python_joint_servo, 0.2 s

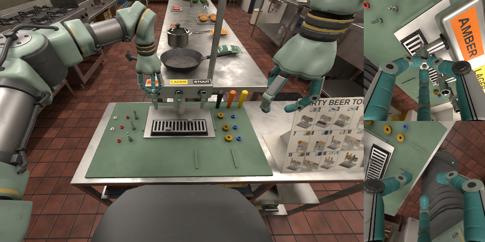R joints 138 47 -112 118 -91 110 27, 377 -228 1146, 0 0 -100, -100 -3 0, 45, tips 0 -31 147, 26 15 146, -26 15 146. L joints 102 18 -96 67 -116 112 12, 604 118 1021, 0 0 -100, 100 1 0, 11, tips 0 13 146, 11 -6 146, -13 -8 146. Torso joints 350. Base. Head 0 48. Camera 105 -1 1383, 67 0 -75, 0 -100 0
right.servo_j([2.414, 0.824, -1.948, 2.052, -1.583, 1.912, 0.474])
right.gripper.move(0.045)
right.move_thumb(0.000, -0.031, 0.147)
right.move_index(0.026, 0.015, 0.146)
right.move_middle(-0.026, 0.015, 0.146)
left.servo_j([1.776, 0.322, -1.678, 1.164, -2.027, 1.963, 0.206])
left.gripper.move(0.011)
left.move_thumb(0.000, 0.013, 0.146)
left.move_index(0.011, -0.006, 0.146)
left.move_middle(-0.013, -0.008, 0.146)
torso.move(0.350)
base.move(0.000, 0.000, 0.000)
head.move(0.001, 0.836)

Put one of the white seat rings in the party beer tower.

right.move_index(0.027, 0.016, 0.146)
right.move_middle(-0.027, 0.015, 0.146)
left.servo_j([1.770, 0.325, -1.676, 1.171, -2.029, 1.957, 0.212])
left.gripper.move(0.000)
left.move_thumb(0.000, 0.008, 0.143)
left.move_index(0.005, -0.003, 0.143)
left.move_middle(-0.006, -0.003, 0.142)
